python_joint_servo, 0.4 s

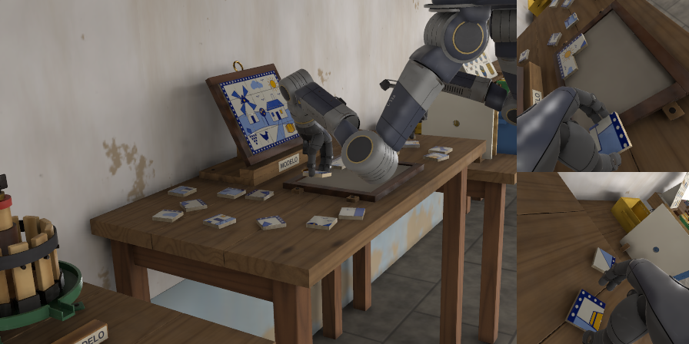R joints 82 35 -82 103 1 -91 67, 434 -420 46, 1 -1 -100, 45 -89 1, 68, tips 15 5 124, 23 88 125, 6 89 125, -10 40 66, -21 39 60. L joints 45 41 -62 92 61 -96 -56, 442 160 67, -1 19 -98, -8 98 19, 49, tips 15 -13 124, 24 -77 125, 6 -77 125, -10 -42 56, -22 -42 51. Torso joints 637. Base. Camera -366 1534 522, 56 -78 -27, -82 -57 -5
right.servo_j([1.423, 0.612, -1.428, 1.790, 0.010, -1.592, 1.175])
right.gripper.move(0.068)
right.move_thumb(0.015, 0.005, 0.124)
right.move_index(0.023, 0.088, 0.125)
right.move_middle(0.006, 0.089, 0.125)
right.move_ring(-0.010, 0.040, 0.066)
right.move_little(-0.021, 0.039, 0.060)
left.servo_j([0.788, 0.717, -1.075, 1.610, 1.060, -1.676, -0.984])
left.gripper.move(0.049)
left.move_thumb(0.015, -0.013, 0.124)
left.move_index(0.024, -0.077, 0.125)
left.move_middle(0.006, -0.077, 0.125)
left.move_ring(-0.010, -0.042, 0.056)
left.move_little(-0.022, -0.042, 0.051)
torso.move(0.637)
base.move(0.000, 0.000, 0.000)

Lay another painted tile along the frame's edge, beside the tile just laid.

right.servo_j([1.422, 0.613, -1.426, 1.791, 0.012, -1.594, 1.174])
right.move_little(-0.021, 0.039, 0.059)
left.servo_j([0.479, 0.596, -1.122, 1.806, 0.589, -1.595, 0.005])
left.gripper.move(0.034)
left.move_thumb(0.016, -0.037, 0.120)
left.move_index(0.023, -0.065, 0.123)
left.move_middle(0.006, -0.066, 0.122)
left.move_ring(-0.010, -0.043, 0.056)
left.move_little(-0.021, -0.041, 0.051)
torso.move(0.636)
